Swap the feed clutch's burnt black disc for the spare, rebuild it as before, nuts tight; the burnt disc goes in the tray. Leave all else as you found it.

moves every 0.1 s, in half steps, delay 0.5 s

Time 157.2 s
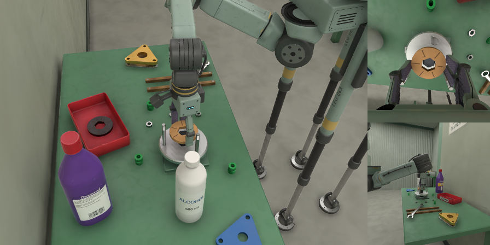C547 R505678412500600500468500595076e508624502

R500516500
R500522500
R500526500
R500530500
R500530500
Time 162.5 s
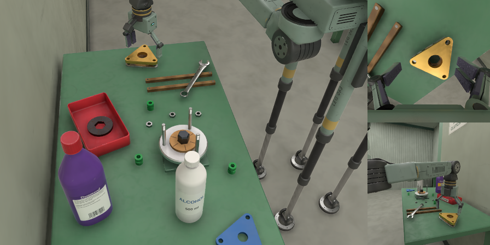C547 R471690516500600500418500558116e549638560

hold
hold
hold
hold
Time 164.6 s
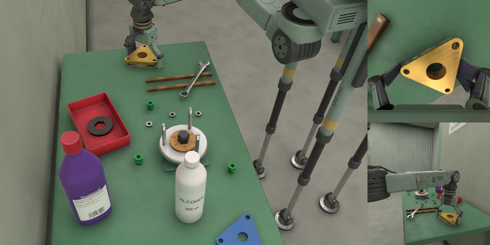C547 R471701517500600500417500556116e549644561

R500474500
hold
hold
hold
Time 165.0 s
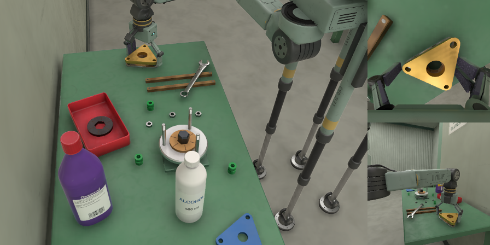C547 R471698517500600500417500556116e549643561

hold
hold
hold
hold
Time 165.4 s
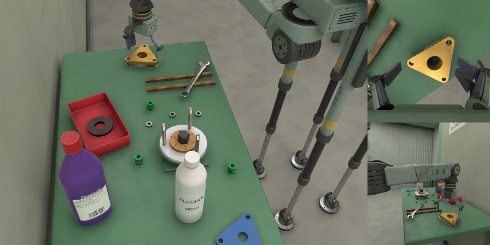C547 R471692517500600500417500556116e549640560

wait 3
R500514500
R500530500
R500538500
R500536500
R502526501
R500514500
hold
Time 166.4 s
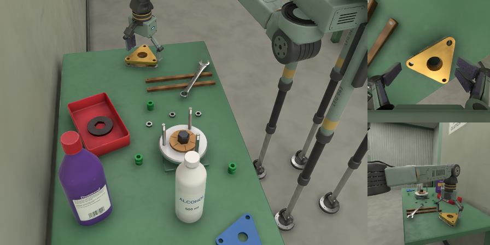C547 R471694517500600500417500556116e549640560

R500502500
hold
R500500500
R500500500500500500478
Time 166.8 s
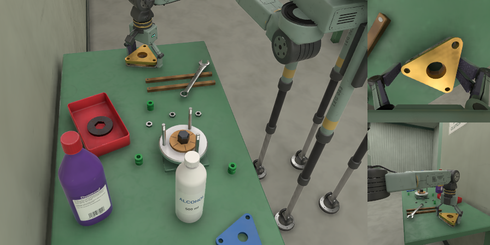C547 R471701517500600500417500556116e549644561

hold
R500500500
hold
hold
hold
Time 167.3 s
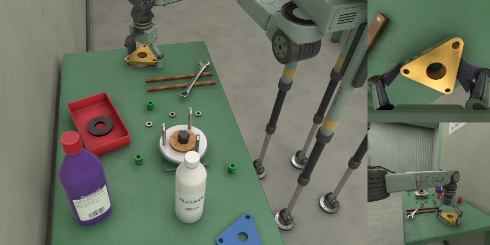C547 R471701517500600500417500556116e549644561

hold
hold
hold
R500496500
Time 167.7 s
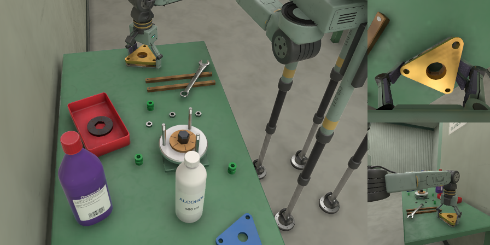C547 R471701517500600500417500556105e549644561

R500488500
R503466492
R505438482500502500500
R514422459502504501500
